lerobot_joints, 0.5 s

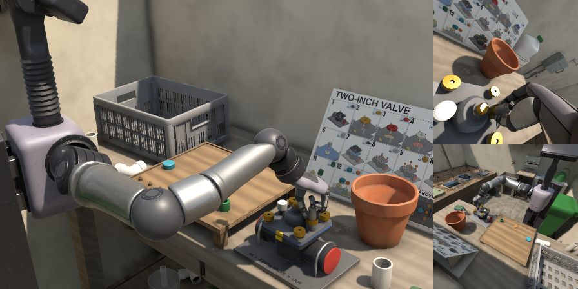R joints 151 84 35 104 69 70 -130, 489 -413 145, -1 1 -100, 88 -48 -1, 5, tips 11 27 104, 13 53 105, 6 36 58, -8 34 52. Torso joints 774. Base. Camera -179 -1133 768, 47 78 -42, 85 -53 -4
{"j1.pos": 151.3, "j2.pos": 84.0, "j3.pos": 35.0, "j4.pos": 104.0, "j5.pos": 69.2, "j6.pos": 69.8, "j7.pos": -129.8, "grip.pos": 6, "thumb_x.pos": 10.9, "thumb_y.pos": 27.3, "thumb_z.pos": 103.8, "index_x.pos": 13.4, "index_y.pos": 53.3, "index_z.pos": 104.7, "middle_x.pos": 5.5, "middle_y.pos": 36.2, "middle_z.pos": 57.5, "ring_x.pos": -8.1, "ring_y.pos": 34.3, "ring_z.pos": 52.2, "t1.pos": 773.8, "forward.pos": 0.0, "left.pos": 0.0, "turn_left.pos": 0.0}

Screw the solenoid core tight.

{"j1.pos": 134.2, "j2.pos": 56.6, "j3.pos": 37.9, "j4.pos": 88.5, "j5.pos": 80.1, "j6.pos": 95.4, "j7.pos": -63.1, "grip.pos": 0, "thumb_x.pos": 14.4, "thumb_y.pos": 34.9, "thumb_z.pos": 101.8, "index_x.pos": 13.9, "index_y.pos": 45.7, "index_z.pos": 102.9, "middle_x.pos": 5.5, "middle_y.pos": 36.6, "middle_z.pos": 53.9, "ring_x.pos": -8.1, "ring_y.pos": 34.4, "ring_z.pos": 48.4, "t1.pos": 773.5, "forward.pos": 0.0, "left.pos": 0.0, "turn_left.pos": 0.0}
